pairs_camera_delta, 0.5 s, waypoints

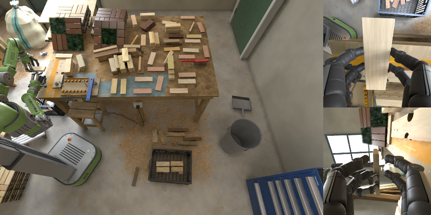R -1029 -278 1478, -2 -83 55, -1 55 83, 28, tips 18 -22 147, 18 22 147, -18 22 147, -18 -22 147. L -1104 -340 1508, -1 54 84, -3 -84 54, 43, tips 18 29 145, 18 -30 146, -18 -30 146, -18 29 145. Base. Camera 2091, 2 -45 -89

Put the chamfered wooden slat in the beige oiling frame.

R: position x=-9 y=-9 z=+4 rotation rx=+0.5 ry=-0.4 rz=-0.2 grip=+1 index index_x=+0 index_y=+1 index_z=+0 middle middle_x=+0 middle_y=+0 middle_z=+0 ring ring_x=+0 ring_y=+0 ring_z=+0 | L: position x=+0 y=-1 z=-1 rotation rx=-0.1 ry=+0.0 rz=+0.0 grip=-15 thumb thumb_x=+0 thumb_y=-27 thumb_z=-10 index index_x=+0 index_y=+38 index_z=-15 middle middle_x=+0 middle_y=+39 middle_z=-17 ring ring_x=+0 ring_y=-37 ring_z=-16 | base forward=+0 left=+0 turn_left=+0.0
